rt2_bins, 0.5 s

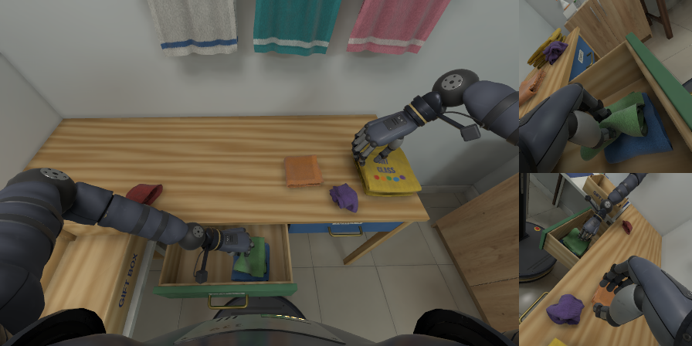R 490 -300 1014, 0 0 -100, -15 99 0, 28, tips 15 25 124, 21 68 125, 4 69 125, -12 68 122, -28 71 109. L 323 52 721, 2 -14 -99, -15 98 -14, 7, tips 13 -29 126, 22 -51 126, 4 -51 126, -12 -47 121, -28 -49 109. Base. Head 0 54. Camera 123 0 1464, 58 0 -81, 0 -100 0

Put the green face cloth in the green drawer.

0 128 128 128 128 128 128 179 128 128 128 128 128 128 128 128 128 128 128 128 128 128 128 127 136 117 128 128 128 254 128 128 128 128 128 128 128 128 128 128 128 128 128 128 128 128 128 128 128 128
